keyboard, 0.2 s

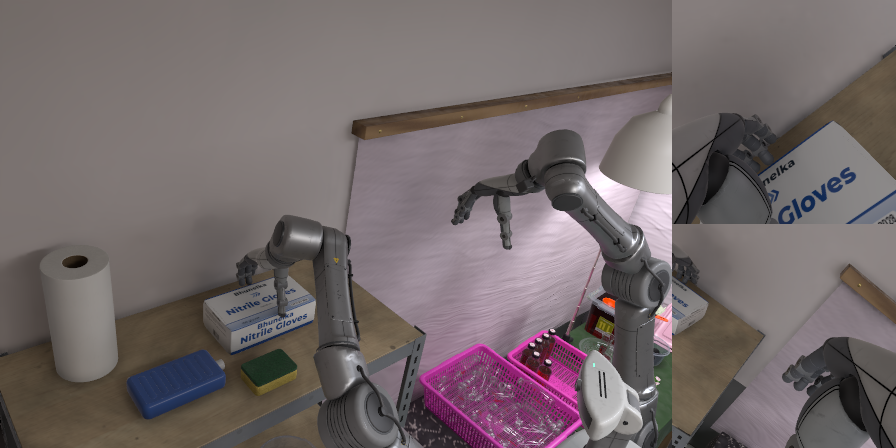R 362 532 1021, 0 100 0, -63 0 78, 104, tips 9 -10 133, 25 112 135, 7 113 135, -11 113 131. L -68 734 1013, -1 100 0, 61 0 -79, 104, tips 7 23 127, 25 -131 122, 8 -112 132, -11 -111 128. Camera 805, 5 47 88, 99 -11 0

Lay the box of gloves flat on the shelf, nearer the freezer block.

L> a12 r16 s20 middle 0 -2 -1
